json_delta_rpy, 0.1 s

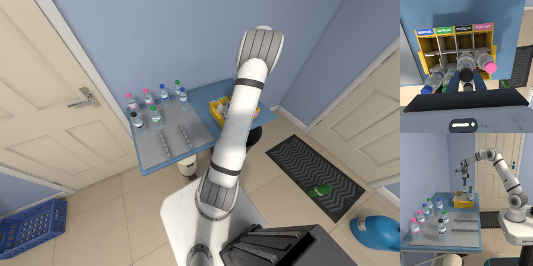R 463 -472 203, 1 -1 -100, -6 -100 1, 30. Base. Camera -12 113 692, 52 -30 -80, -50 -86 0

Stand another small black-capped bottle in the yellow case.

{"arm": {"position": {"x": 0.0, "y": 0.0, "z": -8.3}, "grip": 0.17}}
